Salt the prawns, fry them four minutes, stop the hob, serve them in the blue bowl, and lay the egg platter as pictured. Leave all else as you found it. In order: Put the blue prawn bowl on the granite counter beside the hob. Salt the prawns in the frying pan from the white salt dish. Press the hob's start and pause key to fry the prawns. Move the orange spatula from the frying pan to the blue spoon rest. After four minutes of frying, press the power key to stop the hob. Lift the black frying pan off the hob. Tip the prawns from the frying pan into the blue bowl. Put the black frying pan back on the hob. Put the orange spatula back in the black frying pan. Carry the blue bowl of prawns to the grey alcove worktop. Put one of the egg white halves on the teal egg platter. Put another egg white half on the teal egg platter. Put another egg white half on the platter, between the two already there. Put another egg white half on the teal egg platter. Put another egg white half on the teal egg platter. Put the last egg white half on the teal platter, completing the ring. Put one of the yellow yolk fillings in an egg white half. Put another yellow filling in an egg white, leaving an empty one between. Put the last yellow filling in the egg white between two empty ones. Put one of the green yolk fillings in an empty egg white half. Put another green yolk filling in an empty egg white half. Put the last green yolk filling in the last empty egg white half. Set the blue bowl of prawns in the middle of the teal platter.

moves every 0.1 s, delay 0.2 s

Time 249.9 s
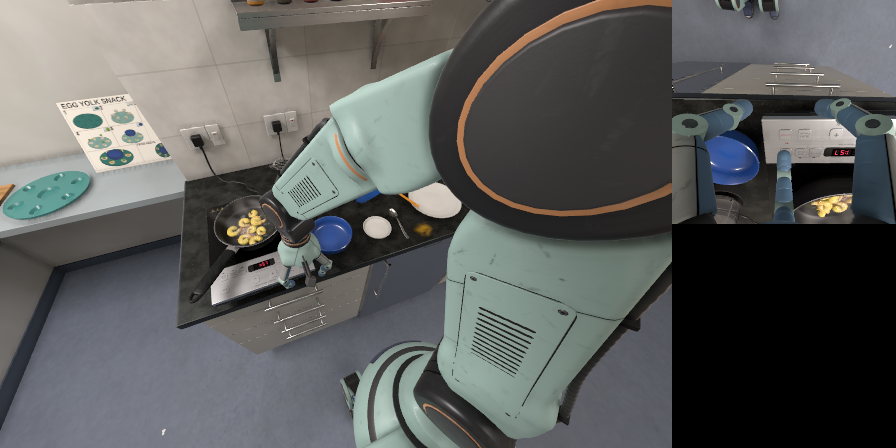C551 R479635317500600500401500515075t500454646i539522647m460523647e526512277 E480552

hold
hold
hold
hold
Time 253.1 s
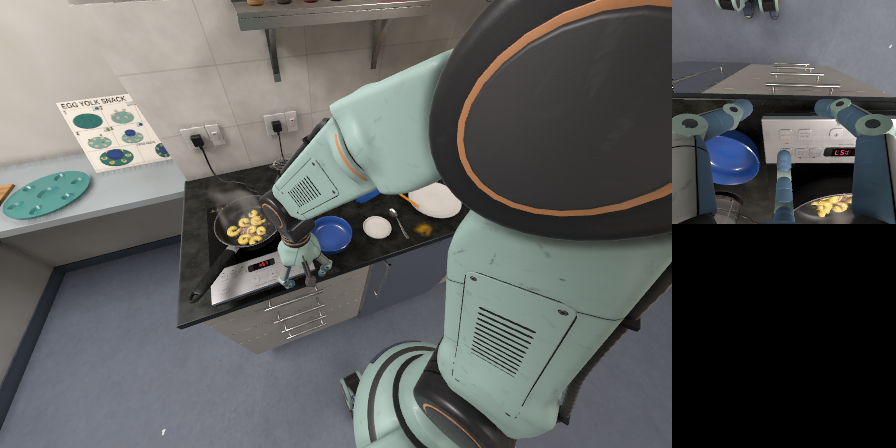C551 R479635317500600500401500515075t500454646i539522647m460523647e526512277 E480552

hold
hold
hold
hold
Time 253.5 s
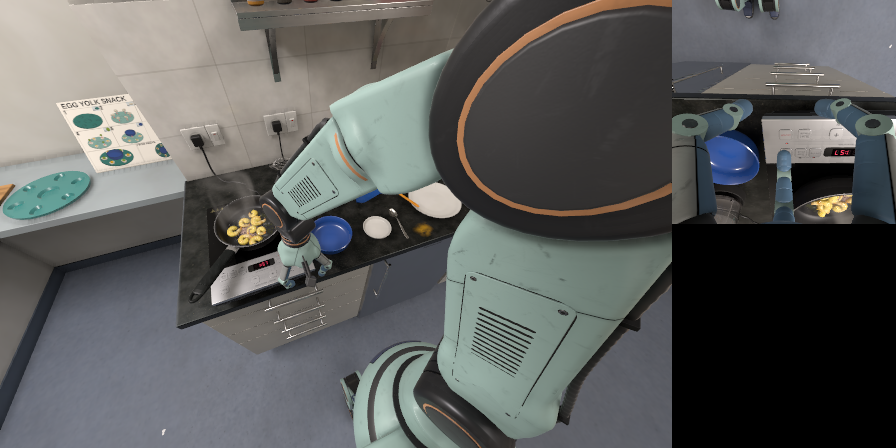C551 R479635317500600500401500515075t500454646i539522647m460523647e526512277 E480552

hold
hold
hold
hold
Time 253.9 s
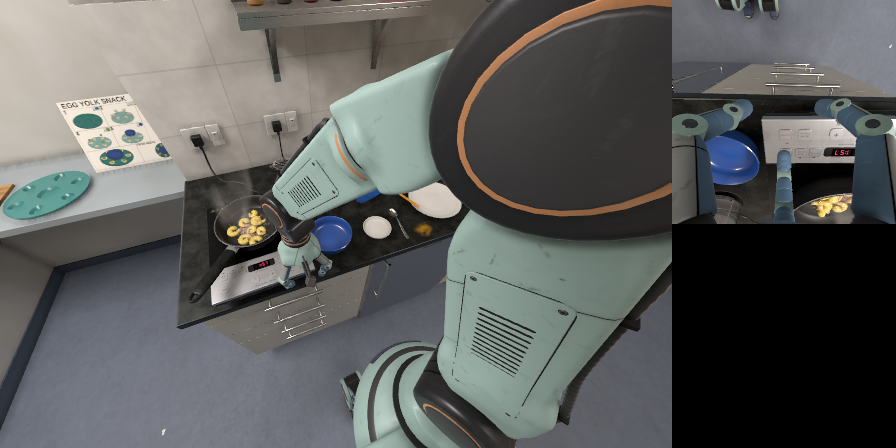C551 R479635317500600500401500515075t500454646i539522647m460523647e526512277 E480552

hold
hold
hold
hold
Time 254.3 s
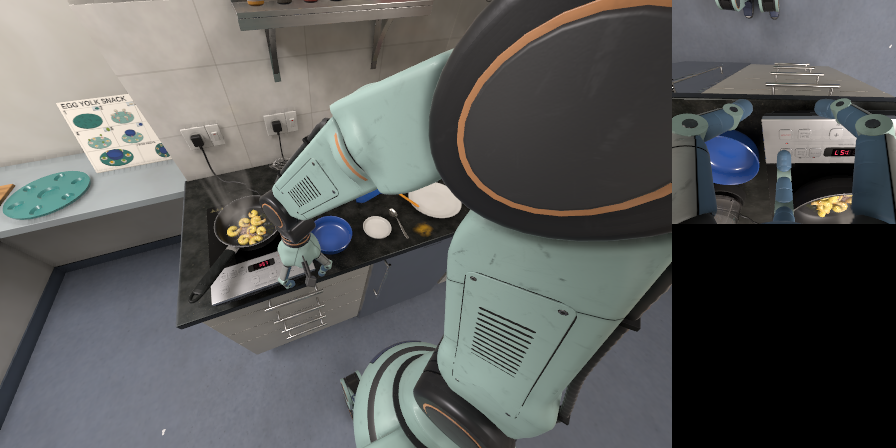C551 R479635317500600500401500515075t500454646i539522647m460523647e526512277 E480552

hold
hold
hold
hold
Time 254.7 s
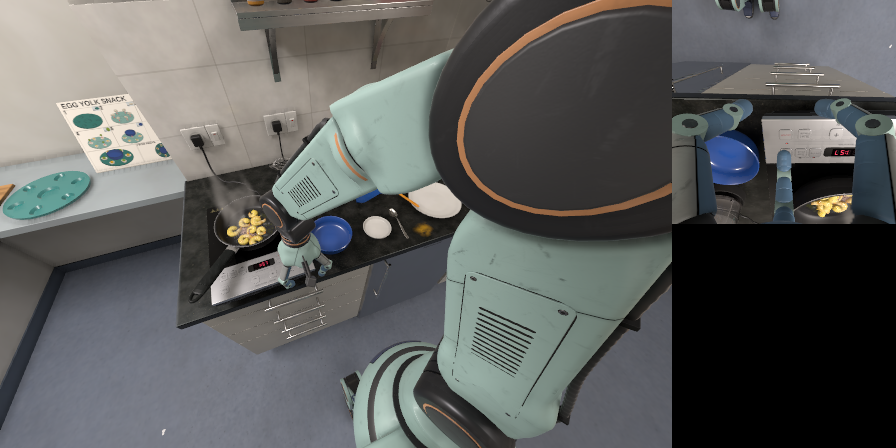C551 R479635317500600500401500515075t500454646i539522647m460523647e526512277 E480552

hold
hold
hold
hold
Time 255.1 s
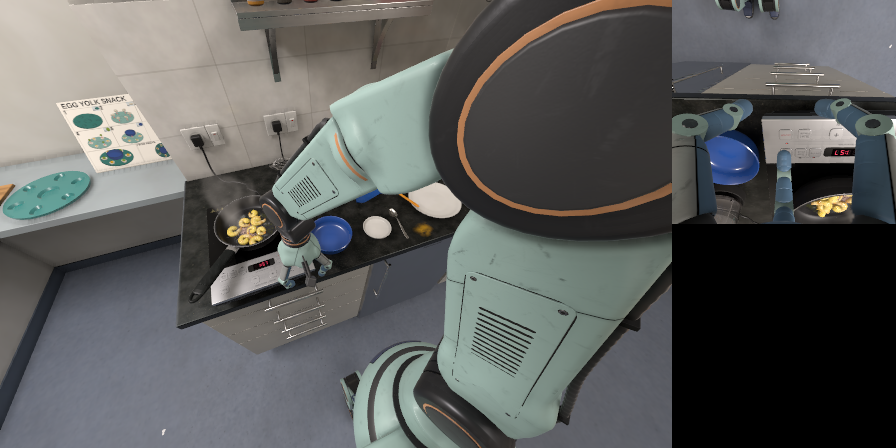C551 R479635317500600500401500515075t500454646i539522647m460523647e526512277 E480552

hold
hold
hold
hold
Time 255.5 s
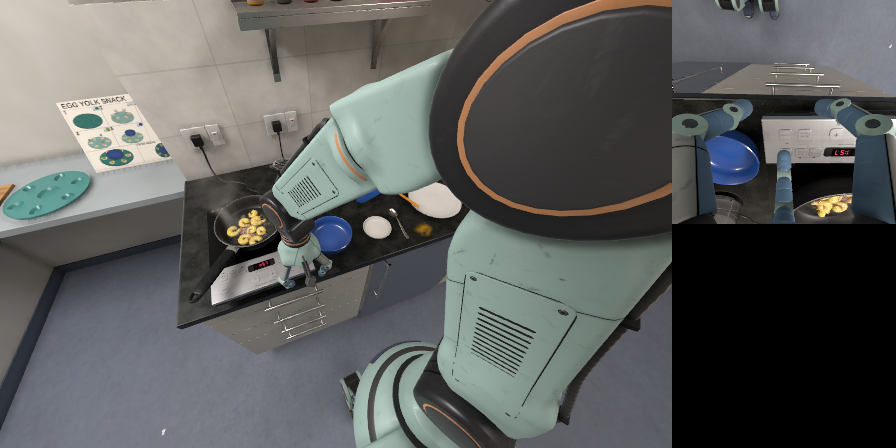C551 R479635317500600500401500515075t500454646i539522647m460523647e526512277 E480552

hold
hold
hold
hold
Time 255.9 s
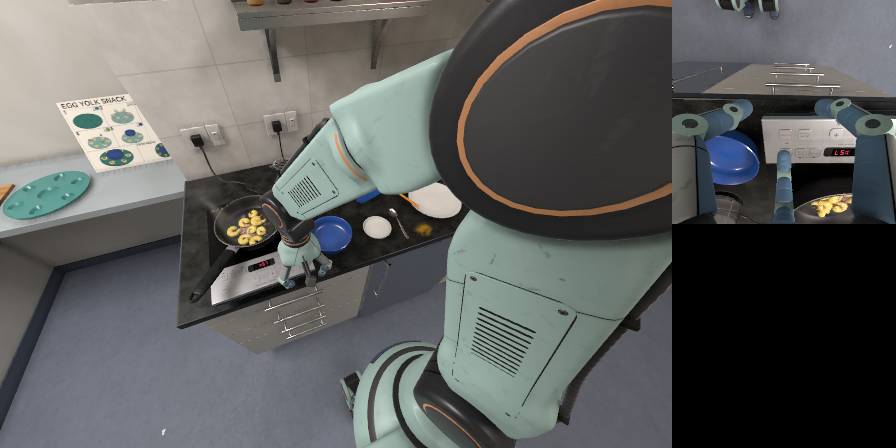C551 R479635317500600500401500515075t500454646i539522647m460523647e526512277 E480552

hold
hold
hold
hold
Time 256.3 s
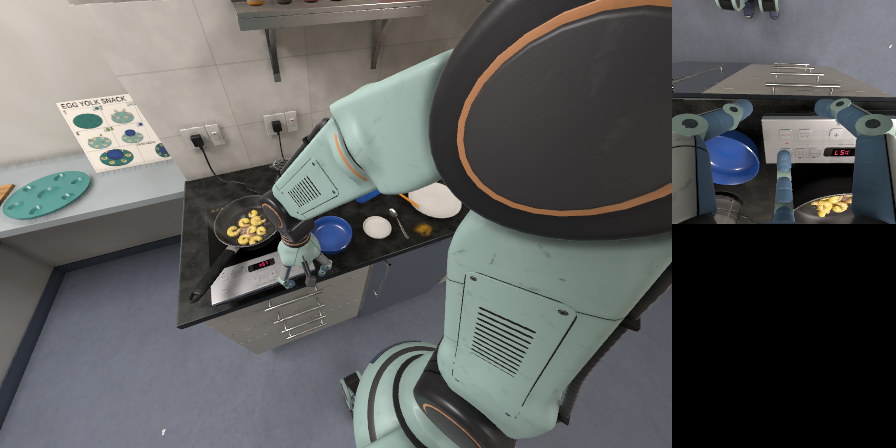C551 R479635317500600500401500515075t500454646i539522647m460523647e526512277 E480552

hold
hold
hold
hold
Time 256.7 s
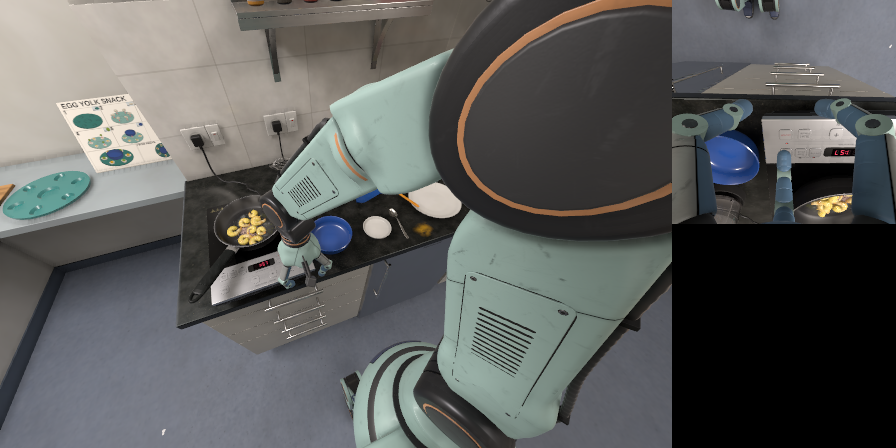C551 R479635317500600500401500515075t500454646i539522647m460523647e526512277 E480552

hold
hold
hold
hold
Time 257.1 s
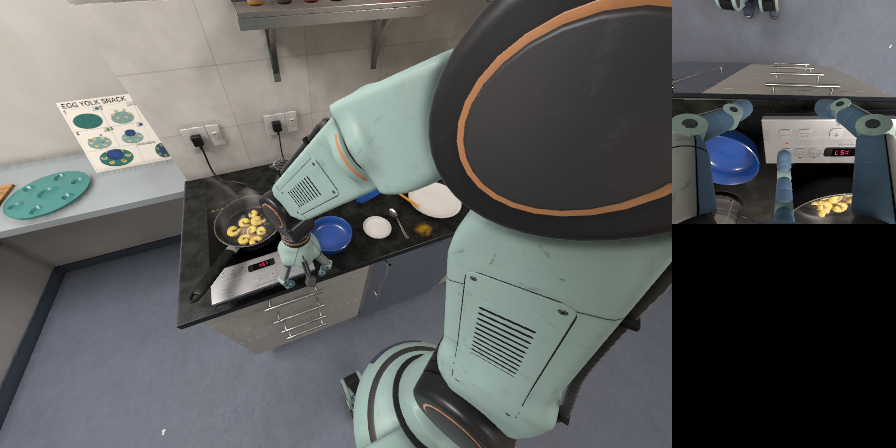C551 R479635317500600500401500515075t500454646i539522647m460523647e526512277 E480552

hold
hold
hold
hold
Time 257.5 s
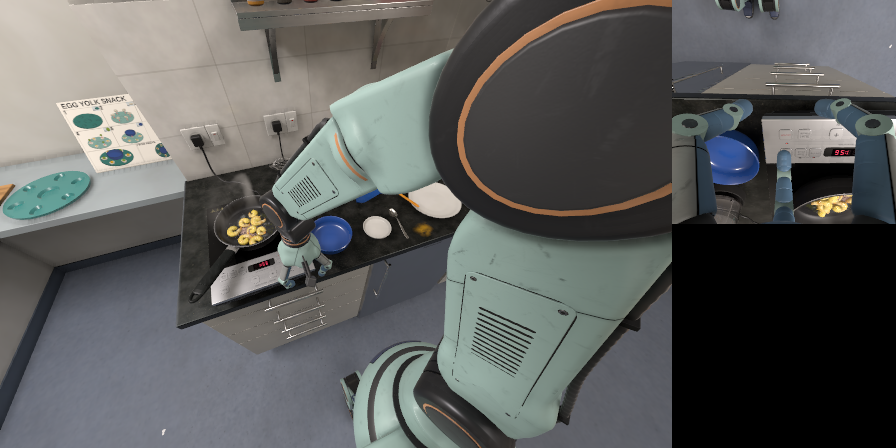C551 R479635317500600500401500515075t500454646i539522647m460523647e526512277 E480552

hold
hold
hold
hold
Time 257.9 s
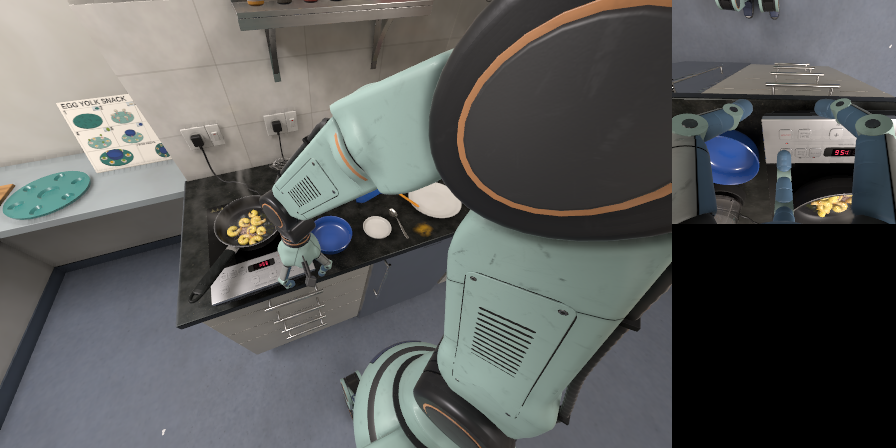C551 R479635317500600500401500515075t500454646i539522647m460523647e526512277 E480552

hold
hold
hold
hold
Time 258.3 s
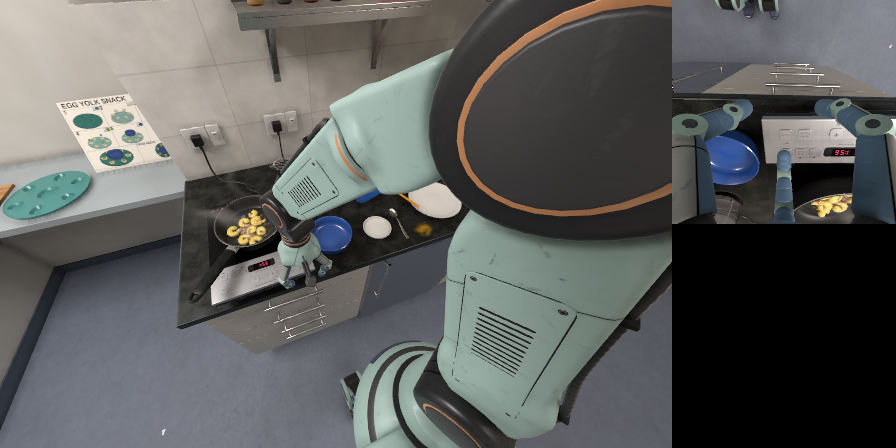C551 R479635317500600500401500515075t500454646i539522647m460523647e526512277 E480552

hold
hold
hold
hold
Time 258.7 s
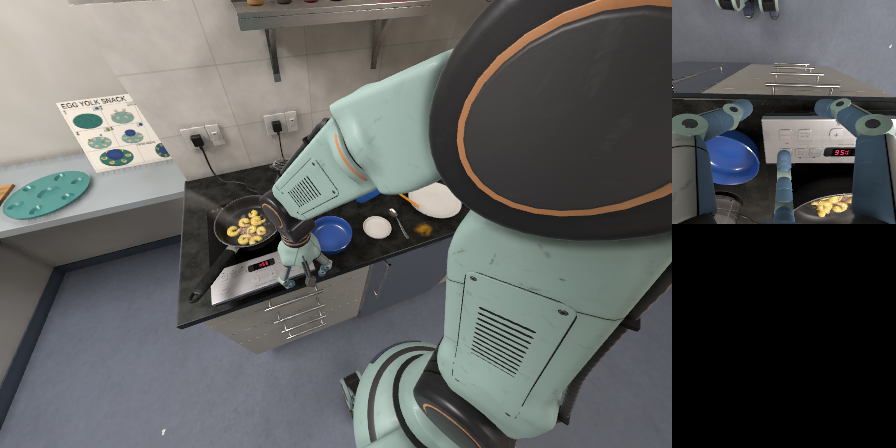C551 R479635317500600500401500515075t500454646i539522647m460523647e526512277 E480552

hold
hold
hold
hold
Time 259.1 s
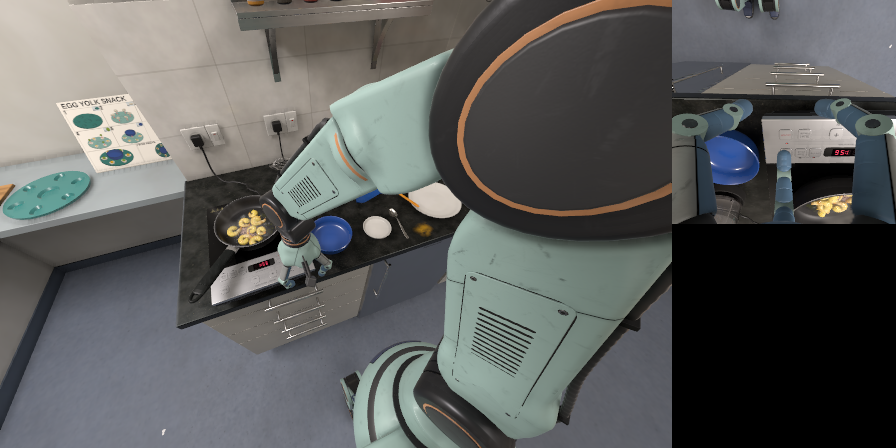C551 R479635317500600500401500515075t500454646i539522647m460523647e526512277 E480552

hold
hold
hold
hold
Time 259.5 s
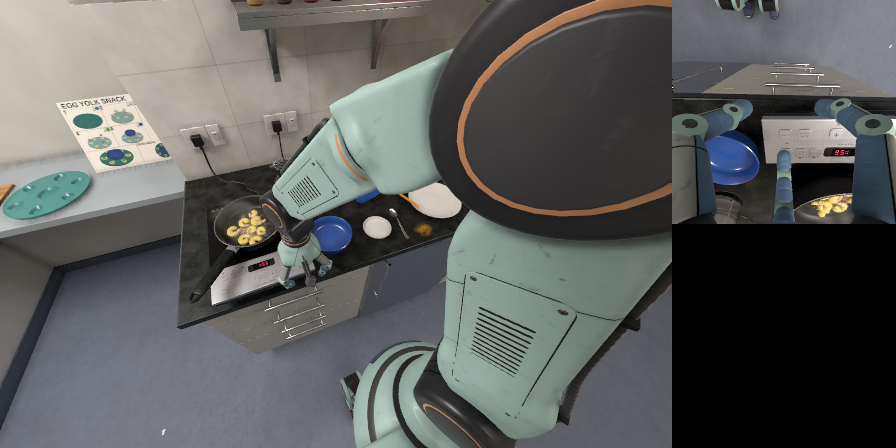C551 R479635317500600500401500515075t500454646i539522647m460523647e526512277 E480552

hold
hold
hold
hold
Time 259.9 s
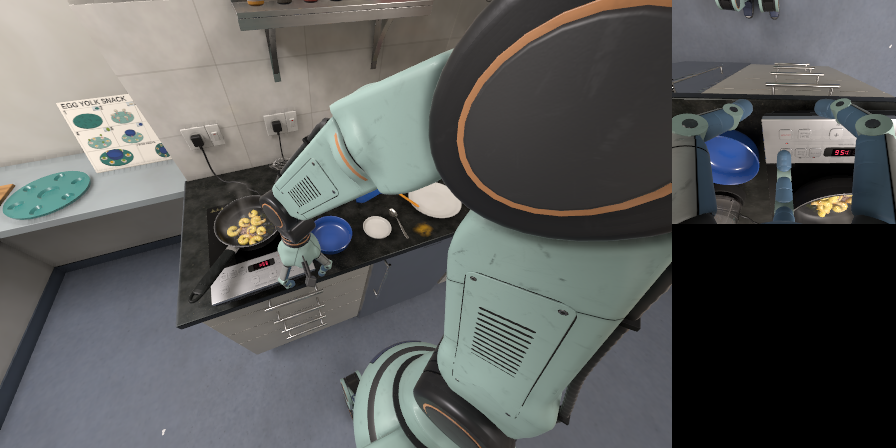C551 R479635317500600500401500515075t500454646i539522647m460523647e526512277 E480552

hold
hold
hold
hold
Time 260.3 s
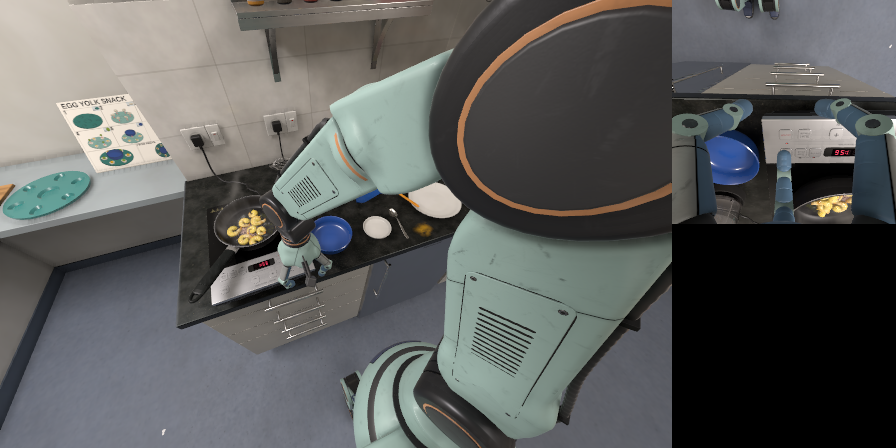C551 R479635317500600500401500515075t500454646i539522647m460523647e526512277 E480552

hold
hold
hold
hold
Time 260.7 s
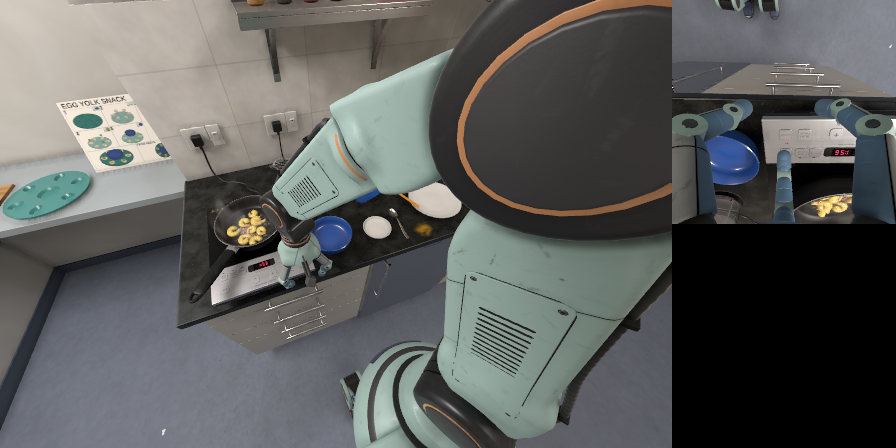C551 R479635317500600500401500515075t500454646i539522647m460523647e526512277 E480552

hold
hold
hold
hold
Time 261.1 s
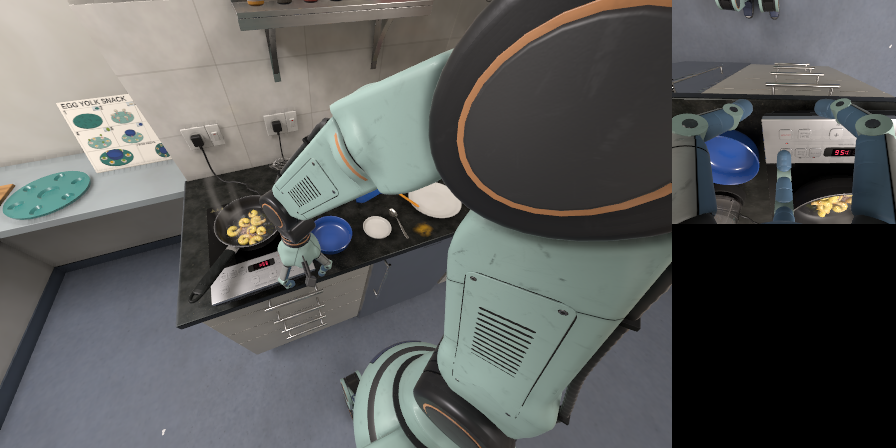C551 R479635317500600500401500515075t500454646i539522647m460523647e526512277 E480552

hold
hold
hold
hold
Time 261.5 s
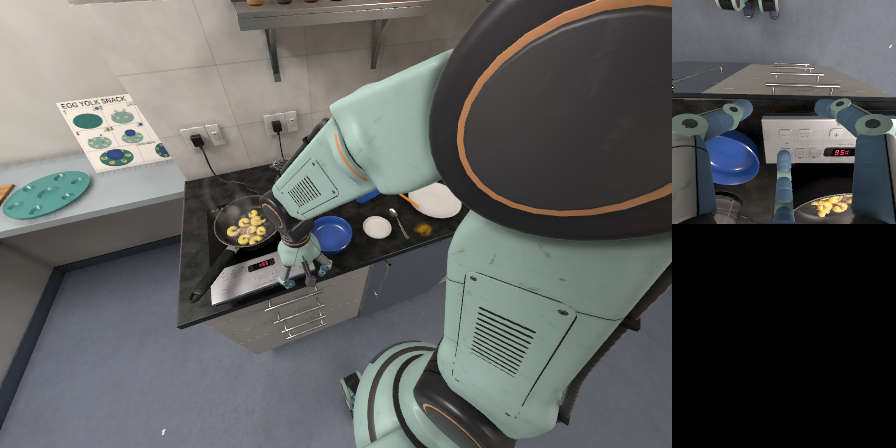C551 R479635317500600500401500515075t500454646i539522647m460523647e526512277 E480552

hold
hold
hold
hold
